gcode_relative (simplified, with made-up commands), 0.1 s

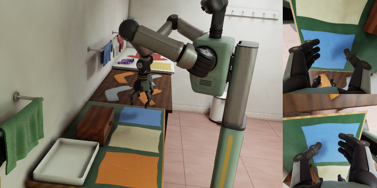R 458 -143 109, 1 1 -100, -96 -28 -1, 44, tips 0 -32 145, 23 31 146, 0 30 147, -23 31 146. L 411 39 120, -1 0 -100, 96 29 -1, 66, tips 0 49 145, 23 -35 147, 0 -35 147, -23 -35 147. Base. Camera -126 1535 733, 32 -89 -33, -93 -36 8

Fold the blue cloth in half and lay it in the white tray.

T1 G91 G1 X0.7 Y0.0 Z-10.6 A0.0 B0.0 C0.0 S44.3
T2 G91 G1 X0.1 Y-2.0 Z-12.6 A-0.1 B-0.2 C0.0 S53.6
T2 M100 (thumb) 0.0 -2.5 -0.1
T2 M100 (index) 0.0 3.6 0.0
T2 M100 (middle) 0.0 3.6 0.0
T2 M100 (ring) 0.0 3.6 0.0
